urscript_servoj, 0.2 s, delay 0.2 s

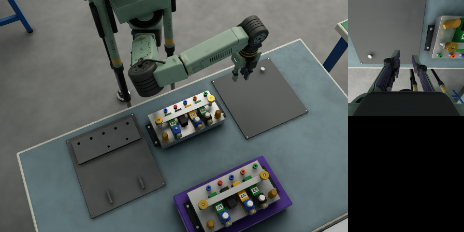R joints 26 115 -70 109 -59 100 -91, 560 239 129, 0 -1 -100, 1 -100 1, 30. Torso joints 573. Base. Camera 1079 -246 1149, -41 17 -90, 41 91 -2
servoj([0.4532, 2.0030, -1.2139, 1.8977, -1.0376, 1.7455, -1.5804])
rq_move(191)
set_torso([0.573])
set_base([0.000, 0.000, 0.0000])

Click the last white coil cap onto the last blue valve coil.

servoj([0.1304, 1.9686, -1.3248, 1.8055, -1.1216, 1.6996, -1.3956])
set_base([0.000, 0.000, 0.0001])
